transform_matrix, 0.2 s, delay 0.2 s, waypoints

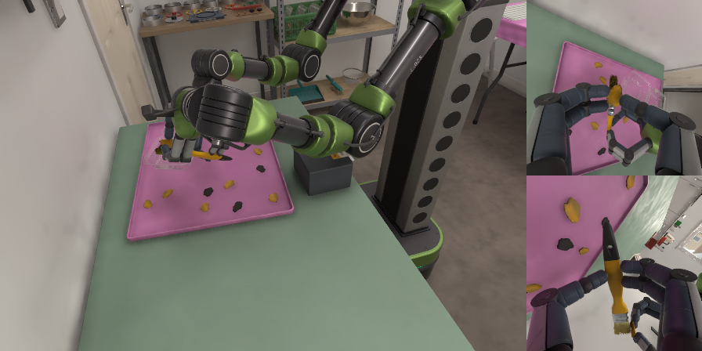R 656 249 943, 0 87 -50, -64 38 67, 15, tips 0 -17 129, 12 16 130, -12 15 130. L 739 292 1031, 50 -43 -75, 0 -87 50, 12, tips 0 15 129, 12 -14 131, -12 -14 131. Base. Camera 663 900 1411, -14 -75 -64, -97 25 -7
right matrix: -0.772 -0.636 0.001 0.656 -0.315 0.383 0.868 0.249 -0.553 0.670 -0.496 0.943; gripper: 0.015; thumb: 0.000 -0.017 0.129; index: 0.012 0.016 0.130; middle: -0.012 0.015 0.130
left matrix: 0.867 -0.004 0.499 0.739 0.245 -0.867 -0.433 0.292 0.435 0.498 -0.751 1.031; gripper: 0.012; thumb: 0.000 0.015 0.129; index: 0.012 -0.014 0.131; middle: -0.012 -0.014 0.131
base: 0.000 0.000 0.000

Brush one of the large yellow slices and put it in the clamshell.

right matrix: -0.773 -0.635 0.009 0.646 -0.308 0.388 0.869 0.246 -0.555 0.668 -0.495 0.939; gripper: 0.000; thumb: 0.000 -0.005 0.123; index: 0.012 0.004 0.123; middle: -0.012 0.006 0.125
left matrix: 0.866 0.003 0.500 0.739 0.252 -0.866 -0.432 0.292 0.432 0.500 -0.751 1.031; gripper: 0.000; thumb: 0.000 0.010 0.126; index: 0.012 -0.010 0.128; middle: -0.012 -0.010 0.129
